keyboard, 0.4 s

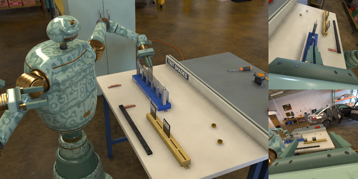R -365 547 887, 91 7 40, 41 -3 -91, 110. L 95 810 1686, 29 60 -74, -93 0 -36, 4. Base. Camera 1025, -1 51 86, 100 2 0

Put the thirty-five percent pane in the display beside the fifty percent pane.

L> f16 x4
